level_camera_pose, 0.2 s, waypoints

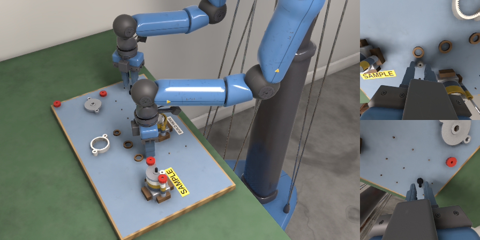R -172 931 1149, 0 100 0, -95 0 33, 22. L -93 958 864, 0 100 0, -19 0 98, 27. Base. Camera 1004, 0 70 72, 100 0 0
R457733537500600500405500533022 L477740466500600500481500598027 B500500500

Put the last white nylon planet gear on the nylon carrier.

R457736537500600500405500533022 L477741466500600500480500598000
